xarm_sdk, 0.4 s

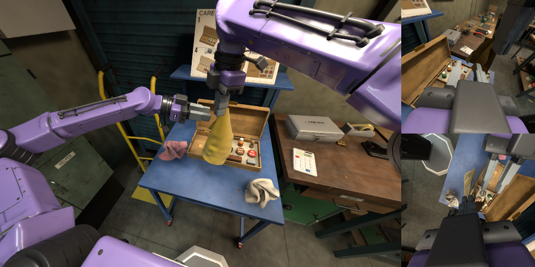R 469 59 1184, -5 5 -100, 79 62 -1, 2. L 514 110 1133, 31 -91 -26, -95 -32 0, 32. Base. Camera 129 23 1413, 69 20 -69, 27 -96 0
right.set_servo_cartesian([468.6, 59.4, 1183.9, -179.7, -3.9, 128.2])
right.set_gripper_position(17)
left.set_servo_cartesian([513.8, 109.7, 1132.8, -179.7, -75.0, -71.5])
left.set_gripper_position(290)
base.move(0.0, 0.0, 0.0)

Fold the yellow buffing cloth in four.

right.set_gripper_position(0)
left.set_servo_cartesian([517.8, 95.7, 1127.5, -179.8, -75.0, -69.8])
base.move(0.1, 0.0, 0.0)
